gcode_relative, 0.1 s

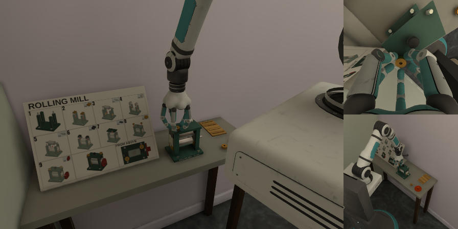R 561 -45 961, 0 0 -100, -95 30 0, 33, tips 0 -24 147, 24 -8 147, 14 20 147, -14 20 147, -23 -7 147. Base. Camera 45 405 1364, 68 -57 -46, -64 -77 0

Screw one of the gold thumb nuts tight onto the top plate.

G91 G1 X0.1 Y0.0 Z-2.4 A0.0 B0.0 C-0.9 S22.6
M100 (thumb) 0.0 1.3 0.0
M100 (middle) -0.9 -0.7 0.1
